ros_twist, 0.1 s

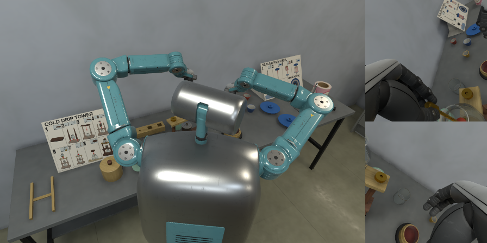R 483 -140 423, 0 -2 -100, 97 25 -1, 75, tips 15 2 124, 21 91 126, 4 91 125. L 493 73 481, 5 -3 -100, -96 26 -5, 5, tips 15 -35 124, 22 -56 126, 4 -54 125. Base. Camera -472 20 1104, 75 6 -65, 9 -100 2

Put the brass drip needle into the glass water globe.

right_twist: {linear: {x: 0.000, y: 0.000, z: 0.000}, angular: {x: 0.00, y: 0.00, z: 0.00}}
right_gripper: {position: 0.074}
right_thumb: {thumb_x: 0.000, thumb_y: 0.000, thumb_z: 0.000}
right_index: {index_x: 0.000, index_y: 0.000, index_z: 0.000}
right_middle: {middle_x: 0.000, middle_y: 0.000, middle_z: 0.000}
left_twist: {linear: {x: -0.001, y: -0.002, z: -0.051}, angular: {x: 0.00, y: 0.00, z: 0.00}}
left_gripper: {position: 0.000}
left_thumb: {thumb_x: 0.000, thumb_y: 0.000, thumb_z: 0.000}
left_index: {index_x: 0.000, index_y: 0.000, index_z: 0.000}
left_middle: {middle_x: 0.000, middle_y: 0.000, middle_z: 0.000}
cmd_vel: {linear: {x: 0.000, y: 0.000}, angular: {z: 0.00}}
